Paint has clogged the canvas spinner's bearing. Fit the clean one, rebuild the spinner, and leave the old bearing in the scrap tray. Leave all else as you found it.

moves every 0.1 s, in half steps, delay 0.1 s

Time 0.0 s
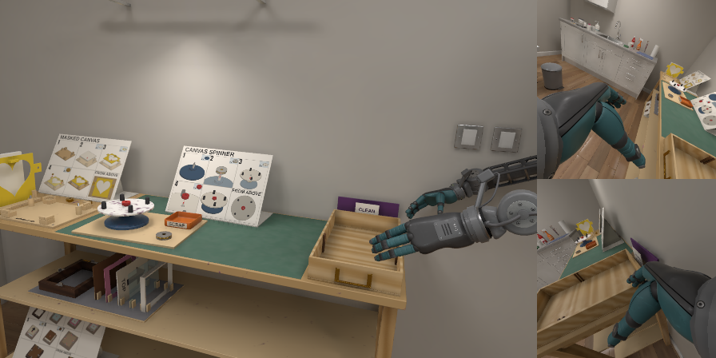C513 R639601573445563445435510576096t515488623i521606624m504606625r487607622e751528540 L568571431476561576595496532096t515512623i521394624m504394625r487393622e680527357

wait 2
Li501500500r500511501
Li502500500m501500500r500542494
Lm502500500r502564467
Lr503552448
Li501500500r503525455
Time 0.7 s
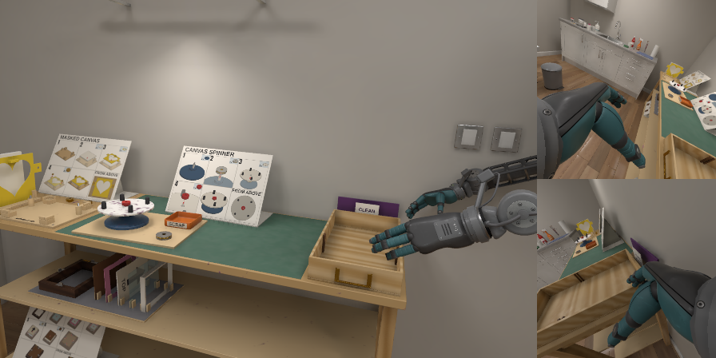C513 R639601573445563445435510576096t515488623i521606624m504606625r487607622e751528540 L568571431476561576595496532096t515512623i523395624m505394625r488449604e680527357

Lr501503475
Lr500500492
Lr500499496
Rm500498500 Lr500500498
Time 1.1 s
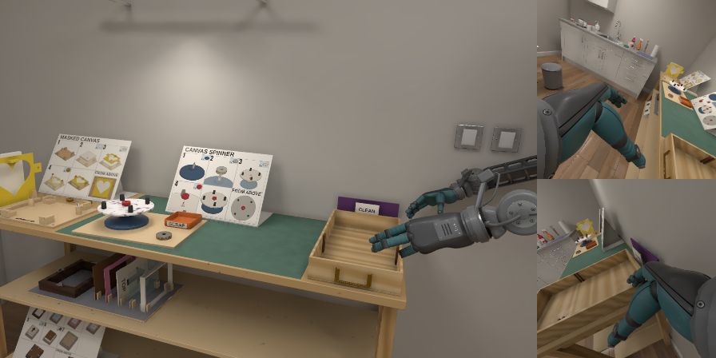C513 R639601573445563445435510576096t515488623i521606624m504606625r487607622e751528540 L568571431476561576595496532096t515512623i524395624m506394625r490460567e680527357

Ri498500500m500481499r500489501
Ri496500500m500456485r500458494
Ri495500500m502444462r502436467
Rm502458456r503448447
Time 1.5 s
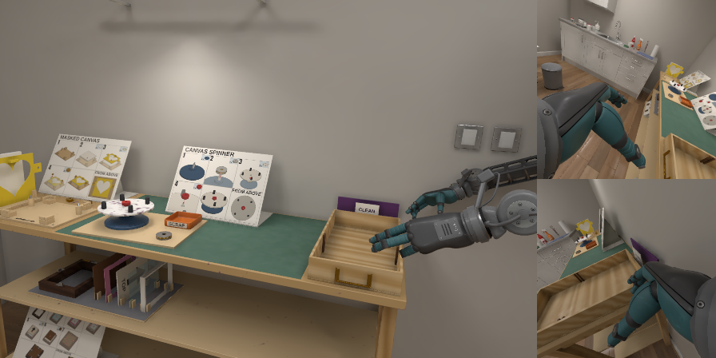C513 R639601573445563445435510576087t515488623i518605624m504574618r487579620e751528540 L568571431476561576595496532096t515512623i524395624m506394625r490460566e680527357

Ri498500500m502481468r502476456
Rr501496478
Rm500499494r500499493
Rt500501500i499499500m500500495r500500495 Lt500499500i500501500m500501500
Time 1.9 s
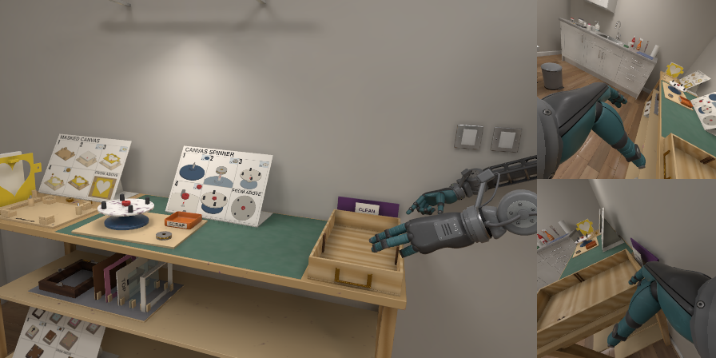C513 R639601573445563445435510576072t515488623i516605624m506543579r490540571e751528540 L568571431476561576595496532096t515512623i524395624m506394625r490460566e680527357

R496490499502502500500t500512501i499489501r500501496 Lt500488501i500515501m500512500
R489472494504504497500t500514501 Li500515501
R479452488507506496500t500508502i500492502e520490498 Lt500486501i500513500m500512500
R472434483511510496500t500522501i501478501m500500498r500500498e511504465 Lt500488500i500511500m500512500
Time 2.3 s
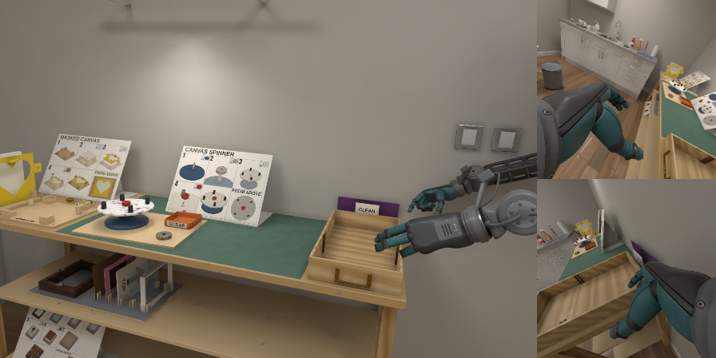C513 R637597572445565447437509577055t515499624i515595625m506544574r490540566e752527541 L568571431476561576595496532080t515501624i524409625m506405625r490460566e680527357

R465418480513512495500t500509501i501491501m500500499r500500499e495520424 Lt500487500i500512500m500512500
R463408481515514495500t501524498i502477498m500500498r500500498e483526414 Lt500487500i500510500m500512500
R460402482515516493500t500492499i500509499m500500501r500500501e478520433 Lt500495500i500505500m500505500
R460400482517516493500i499510499e478514462 Lt500497500i500502500m500505500
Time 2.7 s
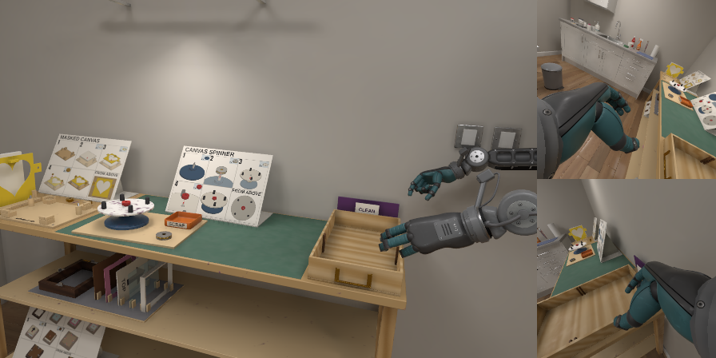C513 R630579568443571459445503583027t516517625i516576626m506544573r490540564e752530528 L568571431476561576595496532052t515487624i524421625m506419625r490460566e680527357

R457400480517516494500e476512482 Lt500501500m500501500
R457400478517516494500t500494499r500500501e472514502 Lt500493499i500505499m500505499r500500499
R457400478515516495500e466514521 Lt500498500i500501500m501502500r500500501
R457398480515516495500e457512541 Lt500492499i500504500m500505499r500500499
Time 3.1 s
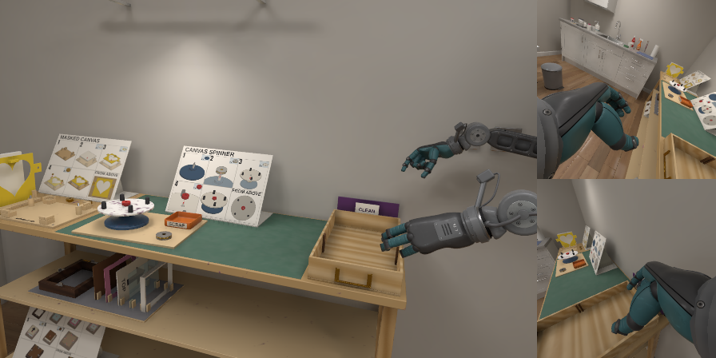C513 R620557564442578476455494589048t515504625i515590625m506544574r490540566e747533523 L568571431476561576595496532045t515483624i524425625m506422625r490460566e680527357

R457400480517516493500e442514546 Lt500501500i500498500m500500501r500500501
R455400479517514493500e423516544 Li500498500m500499500
R454402477515514495500e407516535
R457402478515514495500e394516520
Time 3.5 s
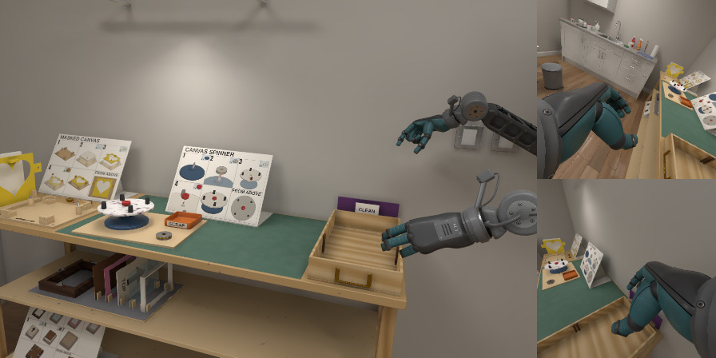C513 R610533560444582494467484593048t515503624i515590625m506544574r490540566e729537533 L568571431476561576595496532045t515483624i524423625m506423625r490460566e680527357

R459408480515514493500e390506522
R463416479513512493500e395494538
R470430484511510496500e408490531
R475446489509508496500e425492511
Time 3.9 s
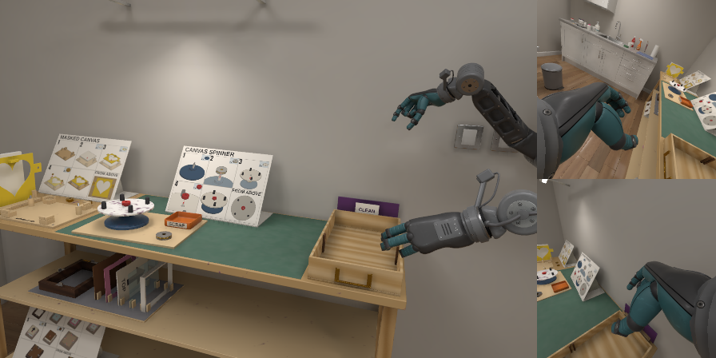C513 R603515557447584508475476594048t515503624i515590625m506544574r490540566e707537539 L568571431476561576595496532045t515483624i524423625m506423625r490460566e680527357

R482464491505506497500
R491482496
hold
hold
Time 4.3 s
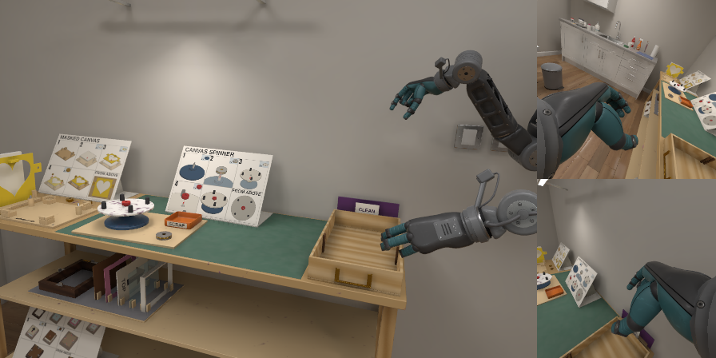C513 R601510556448585512478474594048t515503624i515590625m506544574r490540566e700536539 L568571431476561576595496532045t515483624i524423625m506423625r490460566e680527357

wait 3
L500500502
L502500508498504500500
L502500518494508501500e490502502
L501500526491514504500e487504505
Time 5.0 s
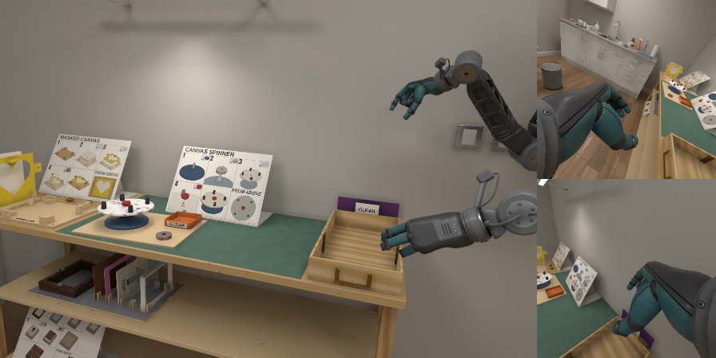C513 R601510556448585512478474594048t515503624i515590625m506544574r490540566e700536539 L568571432477561576595496531045t515483624i524423625m506423625r490460566e679527357

L505500536489518504500e483504506
L508500541487522505500e476502505
L510498549485528505500e473502506
L513498556483532507500e467502507
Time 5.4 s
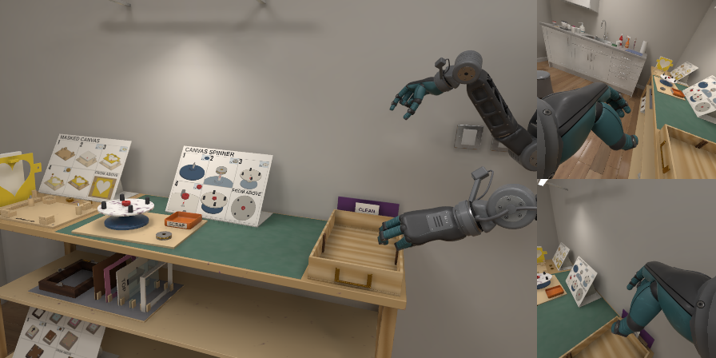C513 R601510556448585512478474594048t515503624i515590625m506544574r490540566e700536539 L570571439485567573598502519045t515483624i524423625m506423625r490460566e676528358

L516498560480536510500e463502508
L521498561478540513500e461502508
L523496565478546515500e457500509
L528496566477550517500e453498510
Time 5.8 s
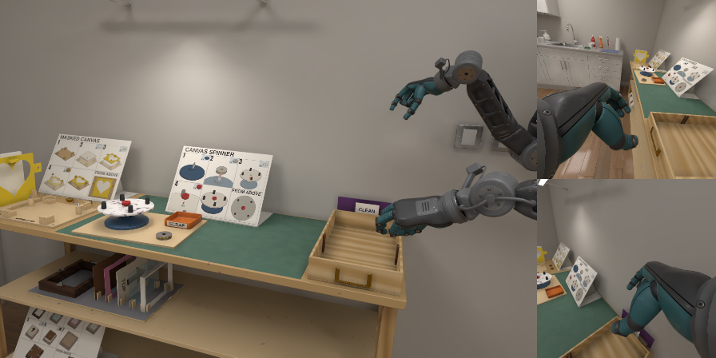C513 R601510556448585512478474594048t515503624i515590625m506544574r490540566e700536539 L574571453499577563599511487045t515483624i524423625m506423625r490460566e666529361

L531496563475554519500e451496510
L535494560476558521500e451494510
L538494556476560523500e449490510
L539494551479562527500e449488508
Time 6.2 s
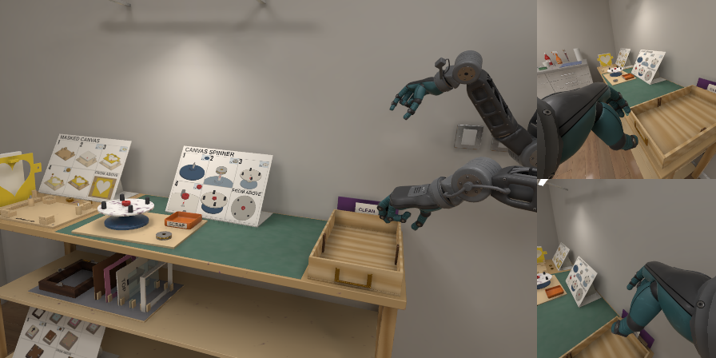C513 R601510556448585512478474594048t515503624i515590625m506544574r490540566e700536539 L581571464509587549586518452045t515483624i524423625m506423625r490460566e659528363

L540494547481564528500e449488508
L541494541481566528500e449486510
L539494533484566530500e451484510
L538494527486564529500
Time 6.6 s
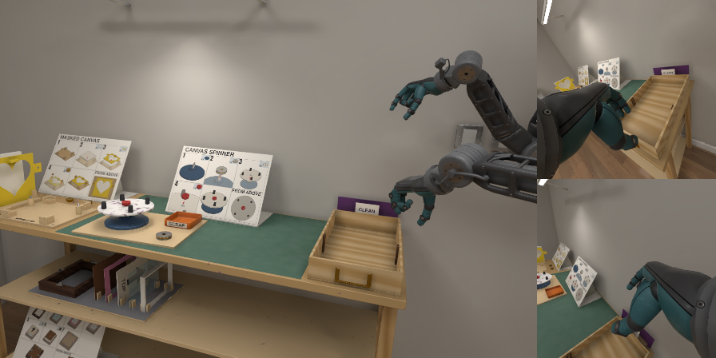C513 R601510556448585512478474594048t515503624i515590625m506544574r490540566e700536539 L591570474508596528544522413045t515483624i524423625m506423625r490460566e645525365

L537496521489564529500
L534494518491564528500
L529496512493560528500
L526496509497558525500e463478508
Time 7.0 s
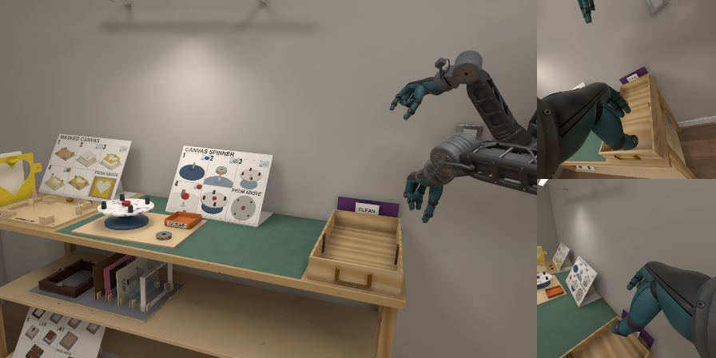C513 R601510556448585512478474594048t515503624i515590625m506544574r490540566e700536539 L597569478499598520500520402045t515483624i524423625m506423625r490460566e638522367

L526496505498554523500e464476505
L521494502498550521500e468480504
L520496500499544516500e473484506
L516496499501540514500e476484505
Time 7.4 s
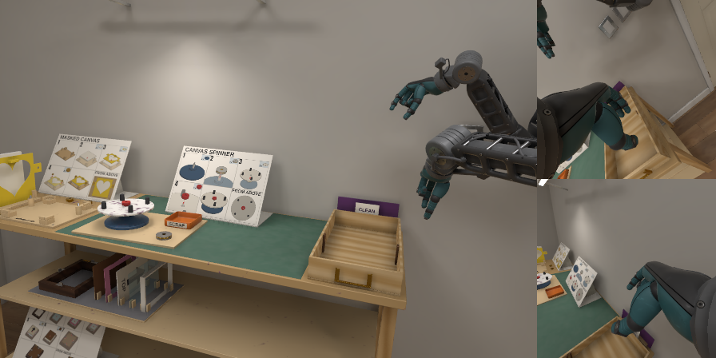C513 R601510556448585512478474594048t515503624i515590625m506544574r490540566e700536539 L602568479489597521458514410045t515483624i524423625m506423625r490460566e631517368

L512498498502534512500e480484504
L510498498502528510500e484486503
L510498498502522508500e486490503
L506498499501516506500e490494502
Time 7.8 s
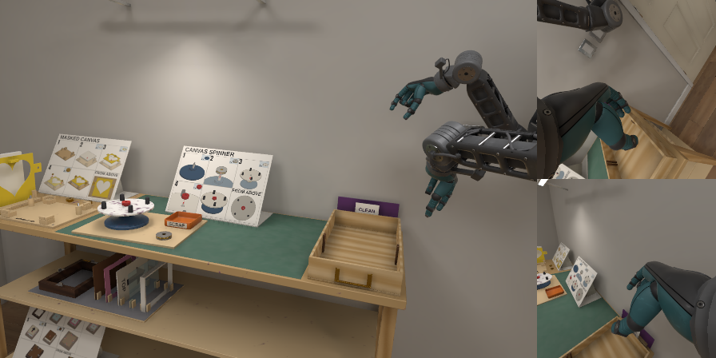C513 R601510556448585511478474594048t515503624i515590625m506544574r490540566e700536539 L605567479486596525435510424045t515483624i524423625m506423625r490460566e627514369

L504500499501510504500
hold
hold
hold
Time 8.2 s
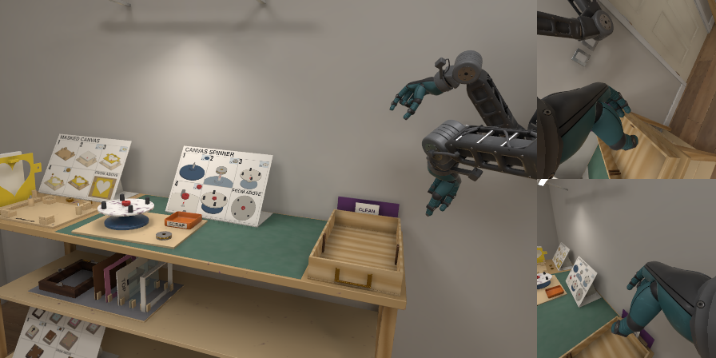C513 R601510556448585511478474594048t515503624i515590625m506544574r490540566e700536539 L606567479485595527429508430045t515483624i524423625m506423625r490460566e626513369

B502500500
B505500499
R500500500 B510500498
B515500497
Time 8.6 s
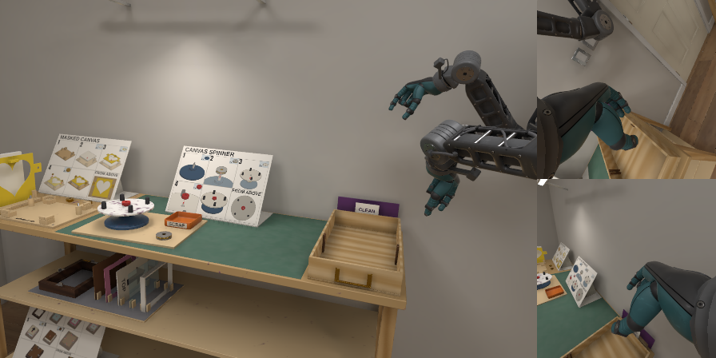C513 R600510556448585512478474594048t515503624i515590625m506544574r490540566e699536539 L605567480485595527429508430045t515483624i524423625m506423625r490460566e625513369

B520500497
B524500496
B529500495
B533501495
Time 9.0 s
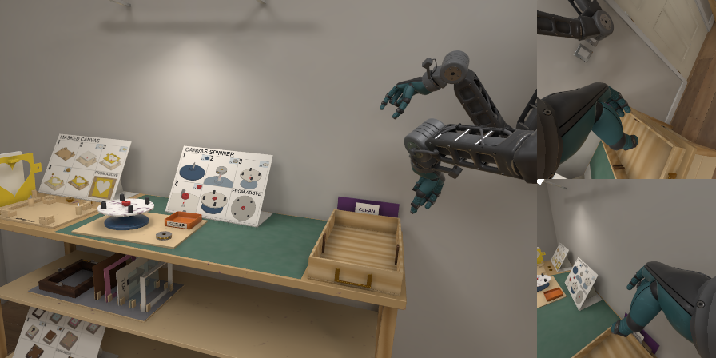C513 R592510560448585512479474594048t515503624i515590625m506544574r490540566e693536542 L596567483485595527428508431045t515483624i524423625m506423625r490460566e616513372

B537501494
B541500493
B546501492
B550502492
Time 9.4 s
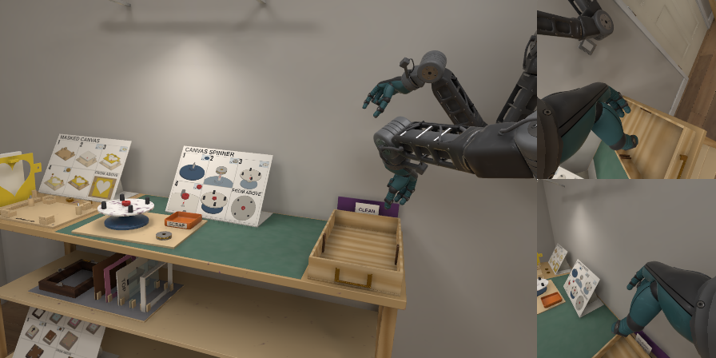C513 R578510567449585513481474594048t515503624i515590625m506544574r490540566e679536546 L581567491486595528427509432045t515483624i524423625m506423625r490460566e600513379

B553502492
B556502491
B559502490
B562503489
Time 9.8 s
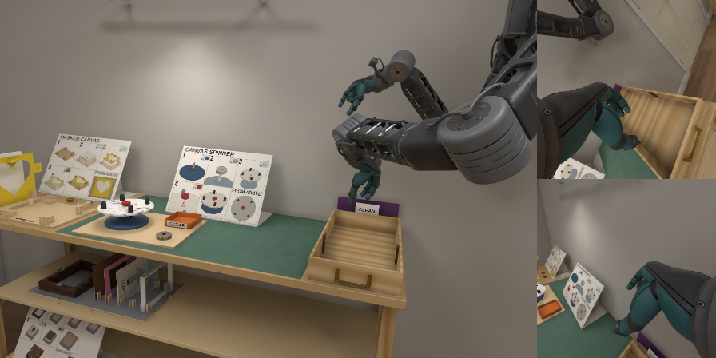C513 R559510577449585514483474595048t515503624i515590625m506544574r490540566e660536553 L559567500486595528425508434045t515483624i524423625m506423625r490460566e576513387

B565505489
B568505489
B570505489
B571506488
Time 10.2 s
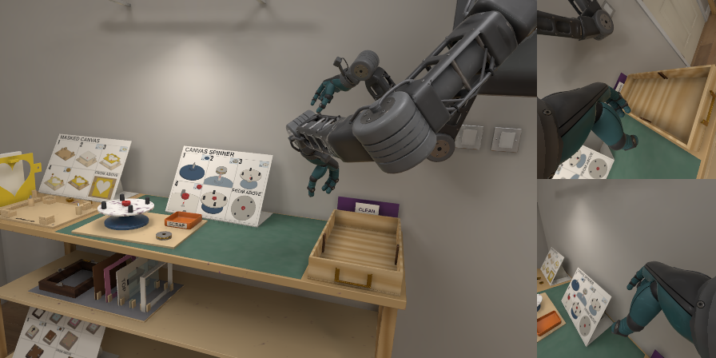C513 R535510589449585516486474595048t515503624i515590625m506544574r490540566e636536562 L533567512487595528423508437045t515483624i524423625m506423625r490460566e547513399

B572507488
B574508488
B575509488
B575509487
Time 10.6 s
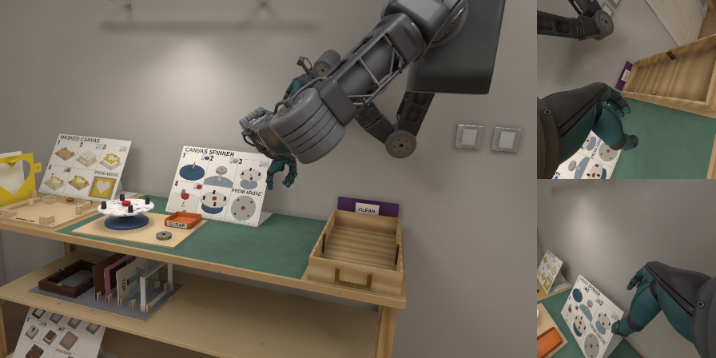C513 R509510601450585518490474596048t515503624i515590625m506544574r490540566e609536571 L504567525488595529421508439045t515483624i524423625m506423625r490460566e514513411

B575509487
B575511487
B575512488
B574512488
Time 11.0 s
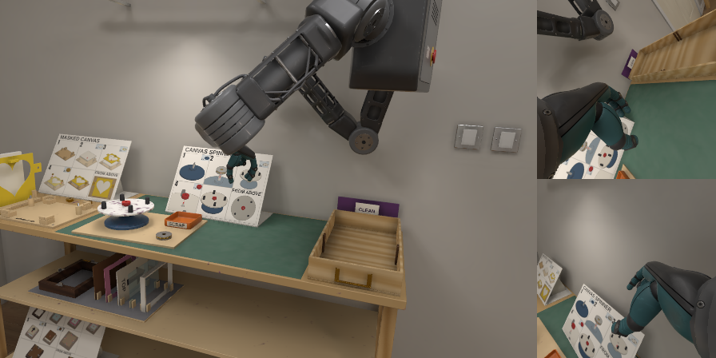C513 R482510615451585520493474596048t515503624i515590625m506544574r490540566e581536581 L474567538489595529419508443045t515483624i524423625m506423625r490460566e480513425

B573512488
B572513488
B570514488
B568514488
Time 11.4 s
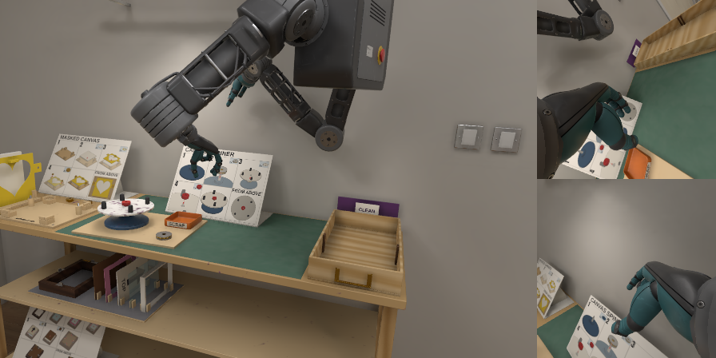C513 R456510628452585522497474596048t515503624i515590625m506544574r490540566e553536590 L445567552490595530417508446045t515483624i524423625m506423625r490460566e447513438

B566513489
B563513489
B560514490
B557514490
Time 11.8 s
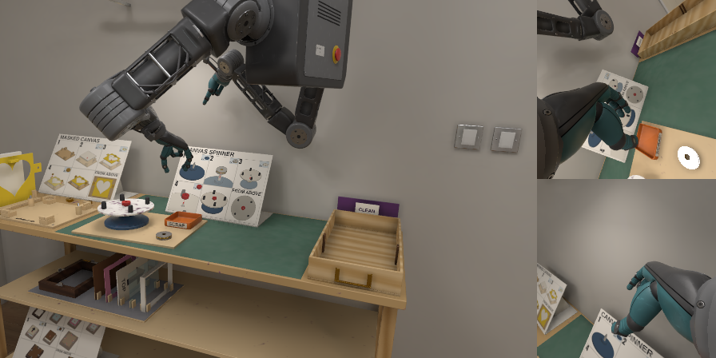C513 R433510639452585523500474596048t515503624i515590625m506544574r490540566e528536599 L420567564491595530415508448045t515483624i524423625m506423625r490460566e417513450

B554513491
B551513491
B547512492
B544511493
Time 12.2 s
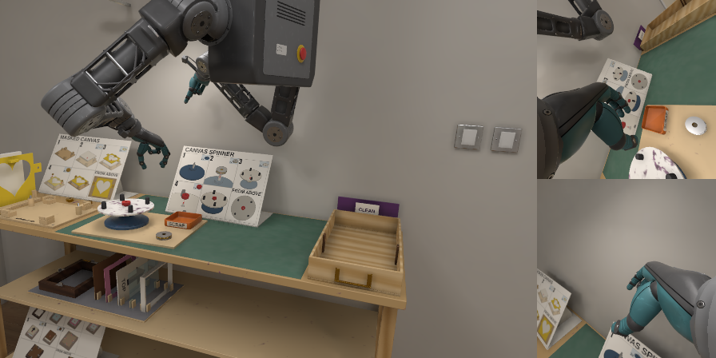C513 R411510649453585525503474596048t515503624i515590625m506544574r490540566e503536607 L396567574492595530413508451045t515483624i524423625m506423625r490460566e386513462

B540511493
B535510494
B531509495
B527508495
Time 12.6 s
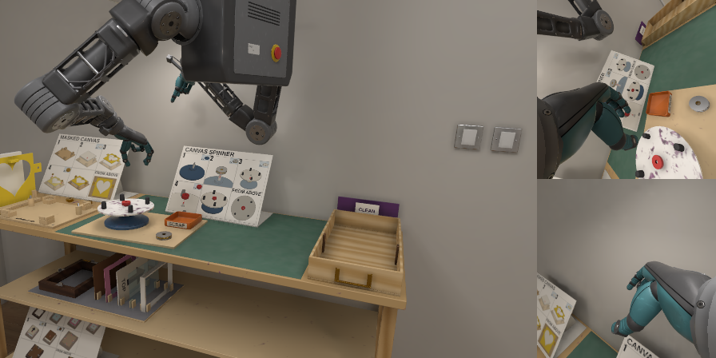C513 R399510655453585525505474596048t515503624i515590625m506544574r490540566e492536610 L383567580493595530412508452045t515483624i524423625m506423625r490460566e373513468

B523506496
B518505497
B513504498
B508503498
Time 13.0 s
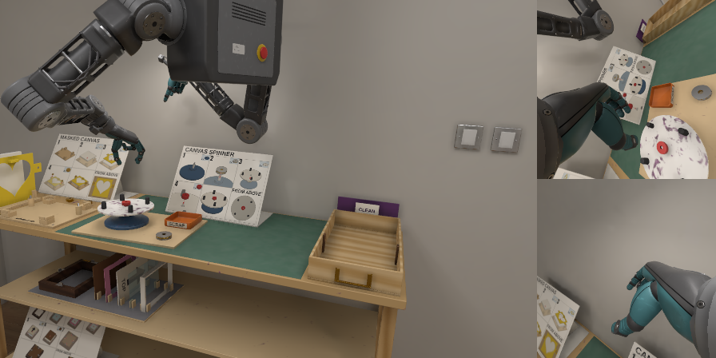C513 R391510659454585526506474596048t515503624i515590625m506544574r490540566e482536614 L374567584493595530412508453045t515483624i524423625m506423625r490460566e361513473

B504501499
hold
hold
hold
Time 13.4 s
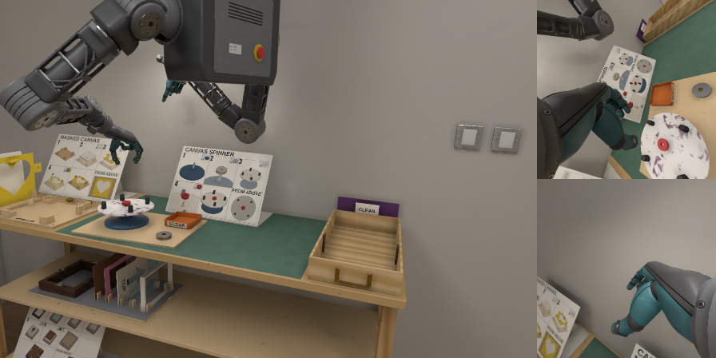C513 R391510659454585526506474596048t515503624i515590625m506544574r490540566e481536614 L373567585493595530412509454045t515483624i524423625m506423625r490460566e360513473

hold
hold
hold
R500502500 L500502500
R500512500e500512500 L500512500e500512500
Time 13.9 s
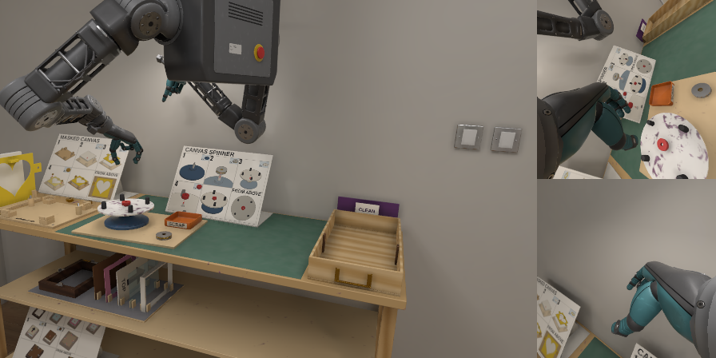C513 R391510659454585526506474596048t515503624i515590625m506544574r490540566e481536614 L373567585493595530412508454045t515483624i524423625m506423625r490460566e360513473

R500526500e500528500 L500526500e500528500
R500540500e500540500 L502540500e500540500
R500550500e505544497 L500550500e502544502
R500550500e505544497 L500550500e502544502
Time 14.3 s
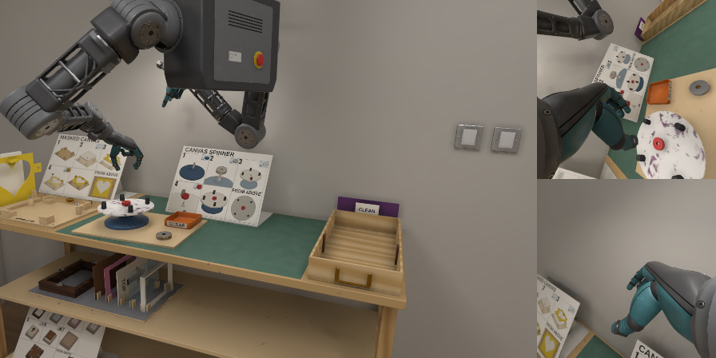C513 R391517659454585526506474596048t515503624i515590625m506544574r490540566e481541614 L373574585493595530412508454045t515483624i524423625m506423625r490460566e360518473

R500546500e504542499 L500546500e500542500
R500542500e500542500 L500542500e500542500
R500542500e500542500 L500540500e500542500
R500542500e500542500 L500540500e500542500
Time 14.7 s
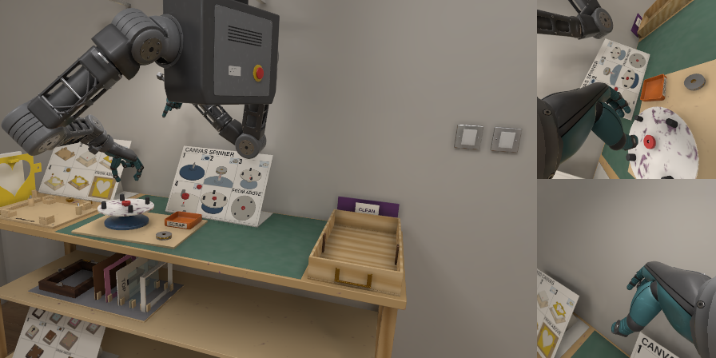C513 R391527659454585526506474596048t515503624i515590625m506544574r490540566e482550614 L373584585493595530412508454045t515483624i524423625m506423625r490460566e360528474

R500534500e496540503 L500536500e498540500
R500522500e491534504 L500522500e496532499
hold
L498500500
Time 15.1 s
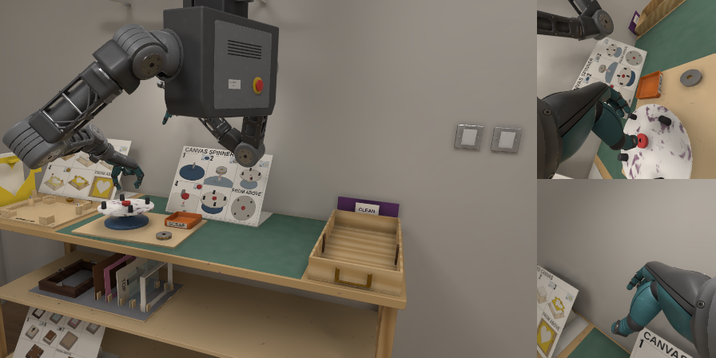C513 R391533659454585526506474596048t515503624i515590625m506544574r490540566e481559614 L373590585493595530412508454045t515483624i524423625m506423625r490460566e360536473

hold
hold
hold
L497506505496504501500t500498500i500501500m500501500r500500499
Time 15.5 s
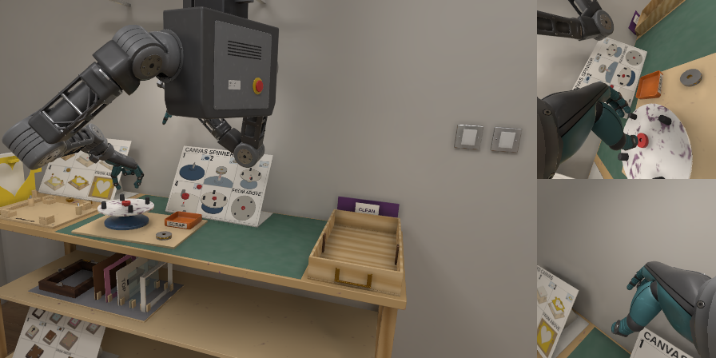C513 R391533659454585526506474596048t515503624i515590625m506544574r490540566e481559614 L373590585493595530412508454045t515483624i524423625m506423625r490460566e360536473

L496512509492508500500t500493500i500503500m500503500r500500498
L495516513487514498500t500497500i500501500m500501500r500500499
L493520516484518499500t500501500i500501500m500501500r500500501
L490524520482520500500r500500501
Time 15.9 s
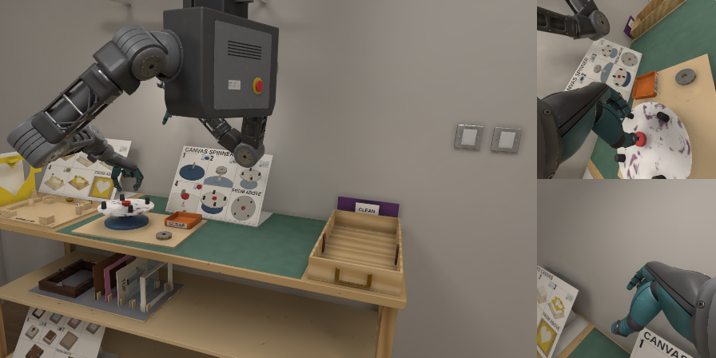C513 R391533659454585526506474596048t515503624i515590625m506544574r490540566e481559614 L372593586496597524408506460039t515479624i524424625m506424625r490460565e359536479

L488526523479522498500
L490526520479522498500
L489524518482520500500
L491522516484518501500
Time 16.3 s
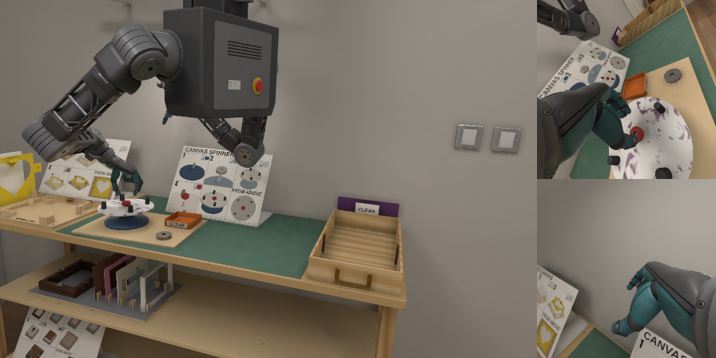C513 R391533659454585526506474596048t515503624i515590625m506544574r490540566e481559614 L370599590500600509403502476042t515482624i524424625m506424625r490460566e358536498

L493520514488514500500
L496524509490510500500
L497530507492508500500
L499530504
